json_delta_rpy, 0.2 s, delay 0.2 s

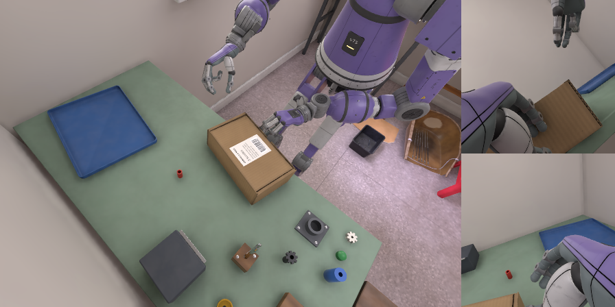R 413 -203 181, 39 59 -71, 83 -56 0, 31, tips 15 24 124, 24 70 125, 6 70 125, -10 40 66. L 337 -42 47, 67 -20 -72, -69 20 -70, 22, tips 15 -28 125, 23 -65 126, 7 -66 125, -10 -40 66. Base. Camera 818 166 686, -44 -30 -85, -70 71 11

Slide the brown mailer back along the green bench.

{"right": {"position": {"x": 16.0, "y": 23.9, "z": -1.9}, "rotation": {"roll": 1.2, "pitch": 2.5, "yaw": 1.1}}, "left": {"position": {"x": 16.3, "y": -7.4, "z": -0.8}, "grip": 0.24}}
